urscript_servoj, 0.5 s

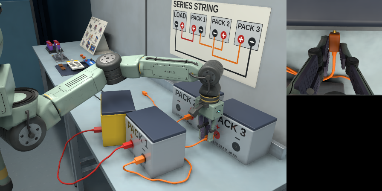R joints -28 107 91 76 -103 -91 -59, 828 -113 64, 8 2 -100, 17 -98 -1, 17. Torso joints 618. Base. Camera 323 -730 577, 34 84 -42, 92 -38 0
servoj([-0.4872, 1.8692, 1.5914, 1.3341, -1.7940, -1.5847, -1.0237])
rq_move(218)
set_torso([0.618])
set_base([0.000, 0.000, 0.0000])

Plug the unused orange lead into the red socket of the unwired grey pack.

servoj([-0.4561, 1.8548, 1.5959, 1.2525, -1.7757, -1.5887, -0.9738])
rq_move(235)
set_base([0.000, 0.000, 0.0001])
